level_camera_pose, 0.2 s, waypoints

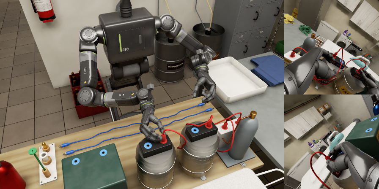R 53 706 543, 68 18 -71, -71 -7 -70, 8, tips 21 37 123, 24 62 127, 6 59 125, -10 43 56, -22 42 51. L 236 677 731, -58 36 -73, -79 0 62, 29, tips 15 -24 125, 23 -69 126, 6 -68 126, -10 -40 66, -21 -39 60. Base. Camera 1002, -2 67 75, 100 3 0
R513677386568518429429493430008t500500500i500500500m500500500r500500500l500500500 L559669433442536427421500562029t500500500i500500500m500500500r500500500l500500500 B500500500

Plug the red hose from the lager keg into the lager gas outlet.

R515682386568520430429494430000t501541475i495471486m499476486
